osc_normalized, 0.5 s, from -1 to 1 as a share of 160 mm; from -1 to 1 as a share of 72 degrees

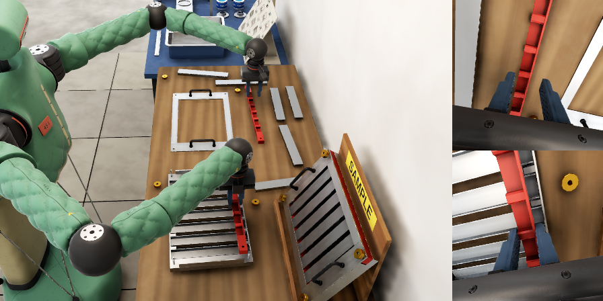R 795 -241 74, 0 0 -100, 99 11 0, 23. L 881 363 85, 0 0 -100, -99 -11 0, 36. Base. Camera 746 -1233 1154, 1 75 -66, 100 0 2

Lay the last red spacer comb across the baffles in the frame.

[0.077, 0.008, -0.009, 0.000, 0.000, 0.000, 0.72, 0.003, -0.037, 0.003, 0.000, 0.000, 0.000, 0.34, 0.000, 0.000, 0.000]
